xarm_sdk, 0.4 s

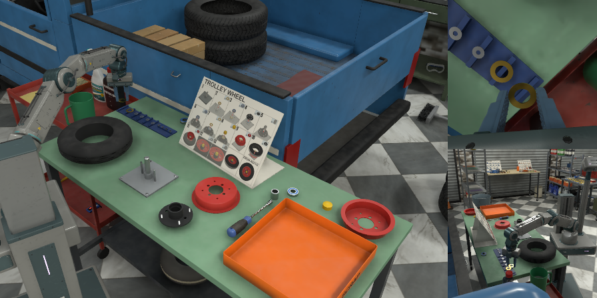R 497 -535 951, 0 0 -100, 42 91 1, 35. Base. Camera -1312 23 1939, 70 -43 -57, -52 -85 1
arm.set_servo_cartesian([497.1, -535.3, 950.7, 179.7, 0.1, 155.3])
arm.set_gripper_position(271)
base.move(0.0, 0.0, 0.0)

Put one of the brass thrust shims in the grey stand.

arm.set_servo_cartesian([390.6, -513.5, 997.8, 179.6, -0.2, 163.9])
arm.set_gripper_position(239)
base.move(-0.1, 0.0, 0.0)
